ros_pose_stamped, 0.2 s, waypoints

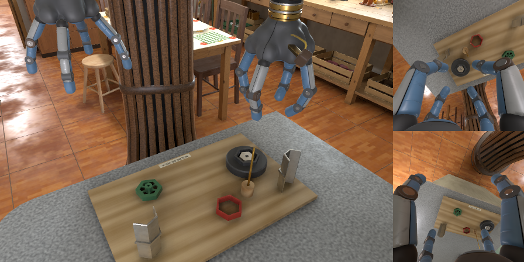R 579 -159 1239, 0 0 -100, 0 100 0, 195, tips 0 -110 179, 109 0 179, 0 109 179, -109 0 179. L 726 265 1194, 0 0 -100, 71 -71 0, 84, tips 0 57 179, 46 0 179, 0 -46 179, -46 0 179. Camera 1278 39 1522, -81 9 -58, 11 99 0
right_pose: {position: {x: 0.5785, y: -0.1595, z: 1.2388}, orientation: {x: 0.000, y: -1.000, z: 0.001, w: 0.001}}
right_gripper: {position: 0.1954}
right_thumb: {thumb_x: 0.0000, thumb_y: -0.1096, thumb_z: 0.1789}
right_index: {index_x: 0.1094, index_y: 0.0000, index_z: 0.1790}
right_middle: {middle_x: 0.0000, middle_y: 0.1094, middle_z: 0.1790}
right_ring: {ring_x: -0.1094, ring_y: 0.0000, ring_z: 0.1790}
left_pose: {position: {x: 0.7262, y: 0.2650, z: 1.1935}, orientation: {x: -0.924, y: -0.383, z: 0.002, w: 0.001}}
left_gripper: {position: 0.0838}
left_thumb: {thumb_x: 0.0000, thumb_y: 0.0572, thumb_z: 0.1793}
left_index: {index_x: 0.0461, index_y: 0.0000, index_z: 0.1792}
left_middle: {middle_x: 0.0000, middle_y: -0.0462, middle_z: 0.1792}
left_ring: {ring_x: -0.0462, ring_y: 0.0000, ring_z: 0.1792}

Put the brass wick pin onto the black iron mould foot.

right_pose: {position: {x: 0.5786, y: -0.1594, z: 1.2388}, orientation: {x: 0.000, y: -1.000, z: 0.001, w: 0.001}}
left_pose: {position: {x: 0.7366, y: 0.2550, z: 1.1826}, orientation: {x: -0.906, y: -0.423, z: 0.003, w: 0.001}}
left_gripper: {position: 0.0609}
left_thumb: {thumb_x: 0.0000, thumb_y: 0.0442, thumb_z: 0.1793}
left_index: {index_x: 0.0331, index_y: 0.0000, index_z: 0.1792}
left_middle: {middle_x: 0.0000, middle_y: -0.0332, middle_z: 0.1792}
left_ring: {ring_x: -0.0332, ring_y: 0.0000, ring_z: 0.1792}
